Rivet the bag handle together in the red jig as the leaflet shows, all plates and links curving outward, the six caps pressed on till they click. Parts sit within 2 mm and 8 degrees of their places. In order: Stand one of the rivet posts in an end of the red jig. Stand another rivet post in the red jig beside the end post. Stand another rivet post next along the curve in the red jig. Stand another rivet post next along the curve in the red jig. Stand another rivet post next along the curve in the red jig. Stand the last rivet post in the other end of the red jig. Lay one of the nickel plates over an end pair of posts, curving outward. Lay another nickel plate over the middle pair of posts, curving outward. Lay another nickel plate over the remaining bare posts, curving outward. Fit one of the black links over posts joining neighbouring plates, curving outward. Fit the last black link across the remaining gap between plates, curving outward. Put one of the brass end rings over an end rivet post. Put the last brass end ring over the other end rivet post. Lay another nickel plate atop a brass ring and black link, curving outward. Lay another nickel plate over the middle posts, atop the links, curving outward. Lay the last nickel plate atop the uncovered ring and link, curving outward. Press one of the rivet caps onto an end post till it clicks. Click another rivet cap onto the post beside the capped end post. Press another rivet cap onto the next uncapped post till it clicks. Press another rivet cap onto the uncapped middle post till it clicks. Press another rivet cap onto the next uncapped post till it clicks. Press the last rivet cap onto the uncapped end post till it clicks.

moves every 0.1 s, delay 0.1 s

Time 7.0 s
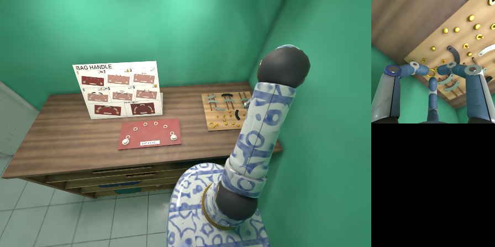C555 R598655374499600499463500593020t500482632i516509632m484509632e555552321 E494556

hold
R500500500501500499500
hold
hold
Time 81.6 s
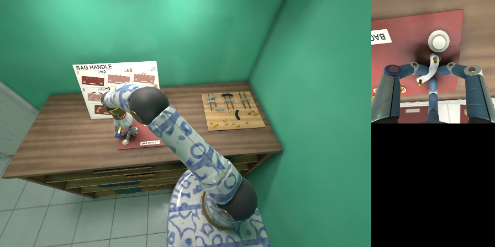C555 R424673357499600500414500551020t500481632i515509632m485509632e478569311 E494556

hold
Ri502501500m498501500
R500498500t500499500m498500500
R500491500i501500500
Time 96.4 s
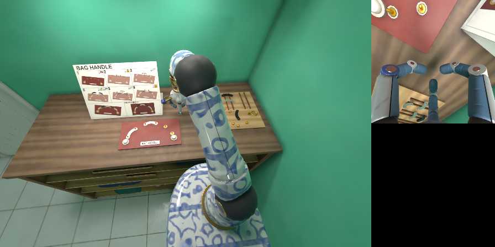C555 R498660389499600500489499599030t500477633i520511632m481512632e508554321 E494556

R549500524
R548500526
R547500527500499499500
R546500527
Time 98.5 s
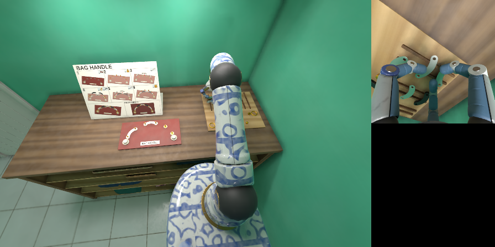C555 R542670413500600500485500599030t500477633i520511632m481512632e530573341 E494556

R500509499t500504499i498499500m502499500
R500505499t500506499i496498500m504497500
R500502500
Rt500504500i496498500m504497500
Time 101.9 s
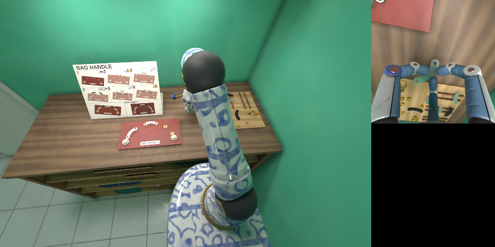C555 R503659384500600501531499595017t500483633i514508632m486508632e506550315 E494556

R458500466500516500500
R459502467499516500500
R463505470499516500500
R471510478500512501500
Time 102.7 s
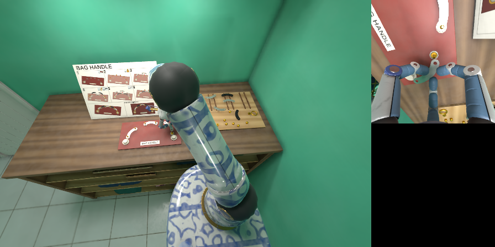C555 R478666364500600500562500579017t500483633i514508632m486508632e494550306 E494556

R501503501
R500501500m501498499
hold
hold
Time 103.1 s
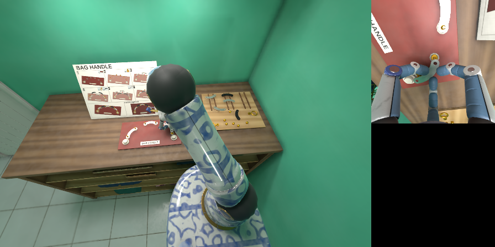C555 R478668364499600500562500579017t500483633i514508632m486508633e493551306 E494556

R500501500500499500500
R500503500
R500504500500499500500
R500505499
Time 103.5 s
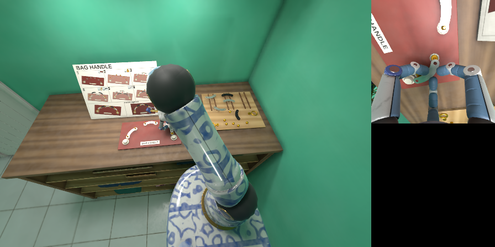C555 R478668364500600500561500579017t500483633i514508632m486508632e493551306 E494556

R500505499
R500505500
R500506500
R500506500
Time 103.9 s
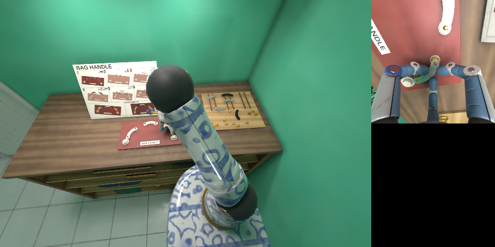C555 R478671364499600500560500580017t500483633i514508632m486508632e492552307 E494556

R500505500
R500505500
hold
hold
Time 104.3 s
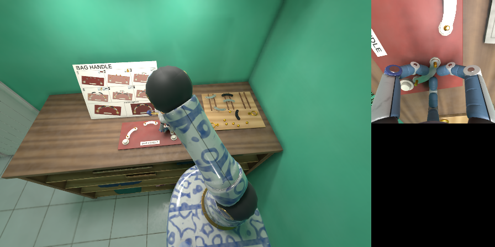C555 R477673364500600500561500580017t500483632i514508633m486508632e491553308 E494556

Rt500502499i498499498m502498498
hold
hold
Rt500500499i500500499m500500499
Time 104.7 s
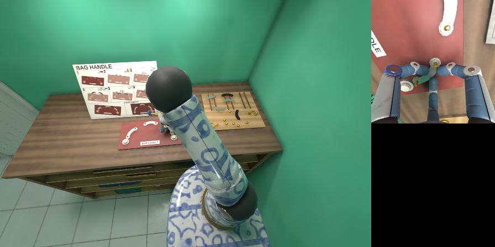C555 R477673364499600500561500580017t500483632i514508632m487508632e491553308 E494556

Rt500497500i503501500m497501500
Rt500495500i505502501m495502501
Rm494503501
Rm496502501
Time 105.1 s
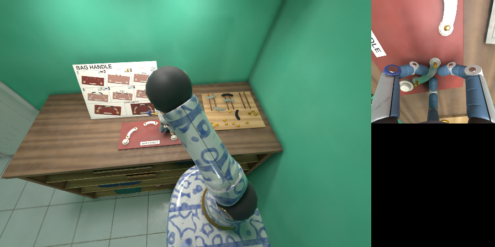C555 R477673364499600500561500580023t500479632i517510632m484509632e491553308 E494556

Ri502501500
hold
R501499500
R501492500
R501484500t500498500i502501500m498501500
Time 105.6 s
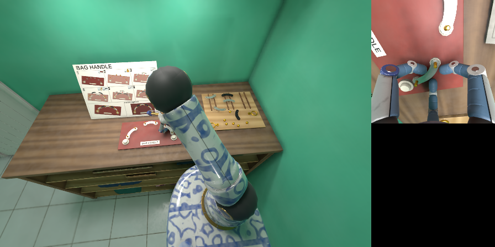C555 R478673364500600500561500580028t500478632i519511633m481511633e492552308 E494556

R504476501500497500500
R510472503500492500500i502501500
R524476506500483500500
R537484509500474500500
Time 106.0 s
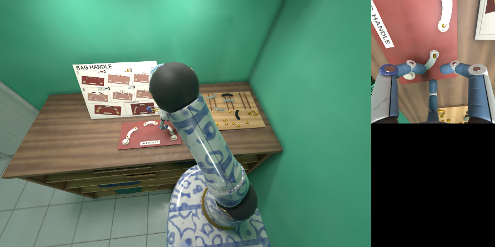C555 R481662365499600500553500585032t500476632i521512633m479512633e498547305 E494556

R546492511500469500500
R551496512500468499500
R553498512500468499500
R554500512499468500500
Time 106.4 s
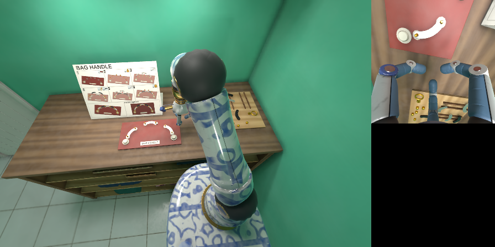C555 R501659369499600501511499599033t500476632i521512633m479512633e511543309 E494556

R554500513500468500500
R554500513500467500500
R554500512500467499500
R555500513500468499500
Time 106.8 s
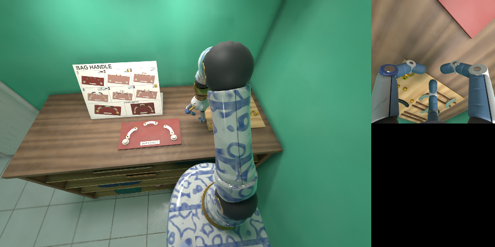C555 R525659374499600500463500593033t500476632i521512633m479512633e524544314 E494556

R554500513500468500500e527505511
R554500512500468500500e527506511
R554500513501467500500
R554500513501467500500
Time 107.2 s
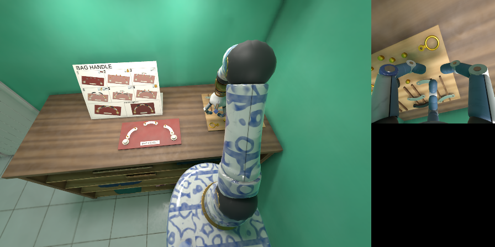C555 R548659379499600500424500565033t500476632i521512633m479512633e537547319 E494556

R553501513501468499500
R550503511501469499500
R542506509501474500500
R532509507501480500500
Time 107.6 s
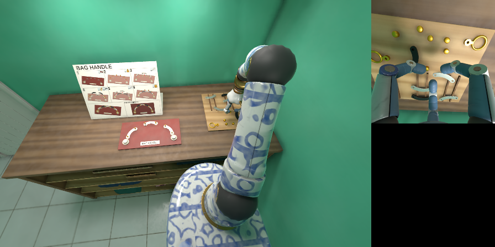C555 R570660384500600500403500524033t500476632i521512633m479512633e551552322 E494556

R517511504500489499500
R505511501
R500507500
R499503500501500500500
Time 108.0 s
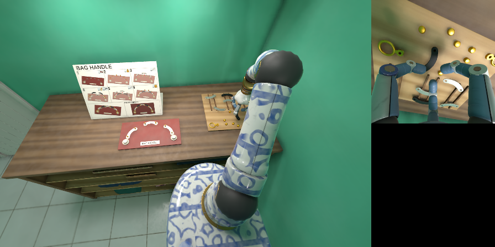C555 R577665385500600500401500510033t500476632i521512633m479512633e554555324 E494556

hold
R500500500
hold
hold
R500505499500499500500
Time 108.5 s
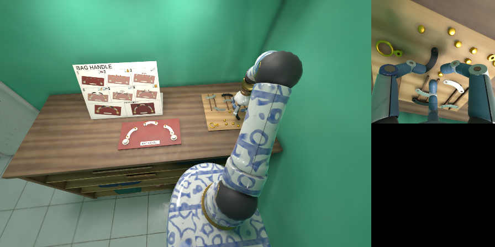C555 R577665386500600500400500510033t500476632i521512633m479512633e554555324 E494556

R500510499
R500515499500499500500
R500517499500498499500
R500514499
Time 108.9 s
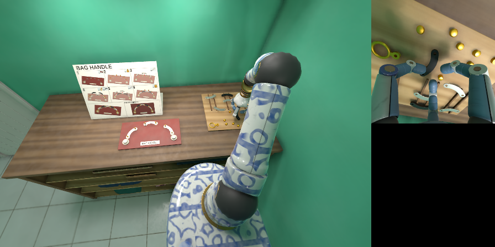C555 R577670385500600500400500508033t500476632i521512633m479512633e555557326 E494556

R500509500500500500500t500503500i497499500m503499500
R500505499t500506500i496498500m505498500
Ri496498500
Ri496497500m504497500
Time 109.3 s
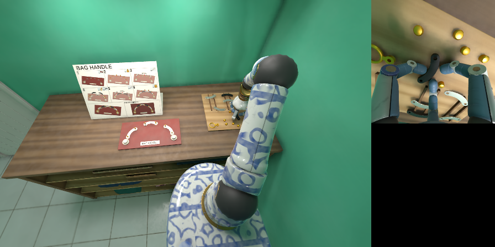C555 R577674385500600500400500507026t500480632i519511633m482511633e555559327 E494556

Rt500503500i496497500m504497500
R500500500t500503500i496497500m504497500
Rt500499500i499500499m501499499
Rt500501498i497498497m503498497
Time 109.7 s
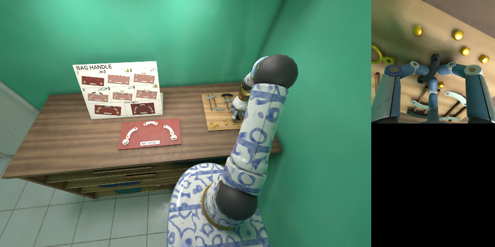C555 R577674385500600500400500508020t500481632i515509632m485509632e555559327 E494556

Rt500503497i495497495m505496495
Ri496497497
Rt500504498i496497498m504497497
R500496500i497497499m503496498
R500489500i498496499
R499482500m502496499
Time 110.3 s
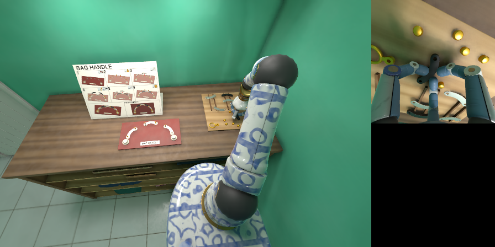C555 R577673385500600500400500508017t500481632i512509631m487508631e555558327 E494556

R498476500
R491475499
R478478498500502500500
R465484496500504500500
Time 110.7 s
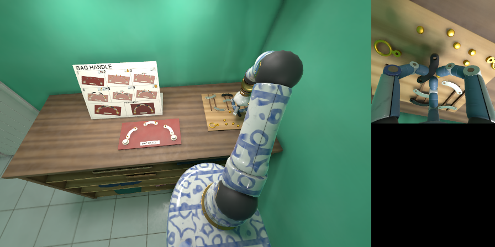C555 R574663385500600500400500508016t500481632i513508631m488508632e551552322 E494556

R457490495499506500500
R451495493499508500500
R447498493500510500500e470492495
R445499493500512501500t500505497i500496499m501496498
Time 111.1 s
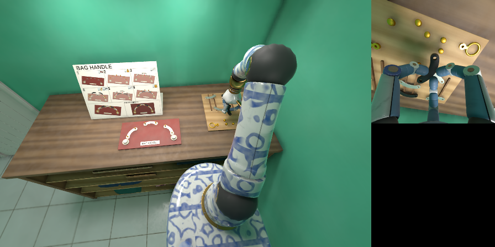C555 R554660382501600500402501518016t500481632i513508631m488508632e540547319 E494556

R445500493499512501500
R445500493499512500500
R445499493500512500500
R445500492500512501500m500495499
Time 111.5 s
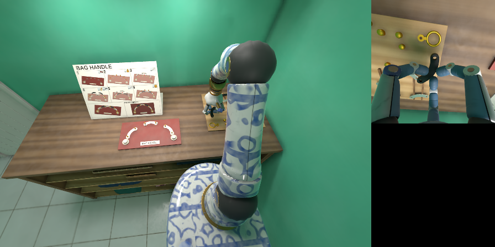C555 R531659380501600500407501536016t500481632i513508631m488508632e528545317 E494556

R446500492500512501500
R445500493500512500500
R444500493500512500500
R445500493500512501500
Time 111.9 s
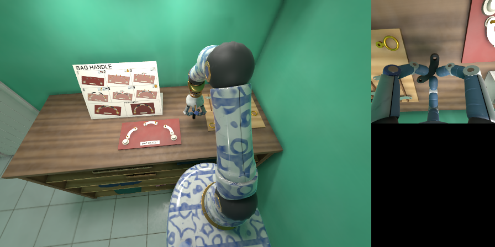C555 R507659377501600500415500552016t500481632i513508631m488508632e517546315 E494556

R446500493500512501500
R445499493500512500500
R445500493500512500500
R445500493500512501500
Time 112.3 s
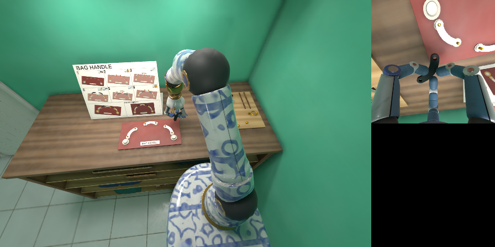C555 R483659374501600500426500567016t500481632i513508631m488508632e506549314 E494556

R445500493500512501500
R445500492500512501500e469514494
R445500492500511501500e469515494
R447501493501509500500e472517496
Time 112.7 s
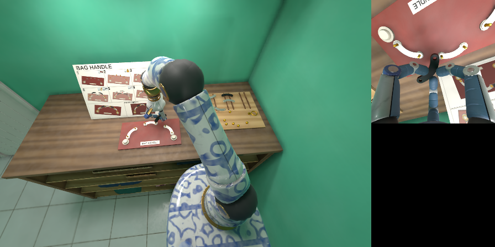C555 R459659371500600500439500579016t500481632i513508631m488508632e493555312 E494556

R450503494501507500500
R457507494500505501500
R468512495500503501500
R480515498
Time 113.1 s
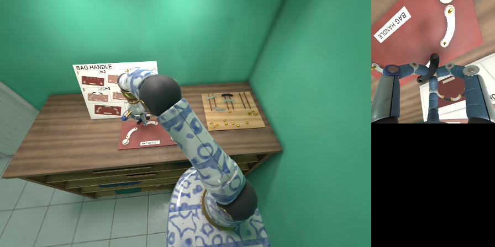C555 R439662369500600500447500585016t500481632i513508631m488508632e483564312 E494556

R492513499
R499509500
R501505500
hold
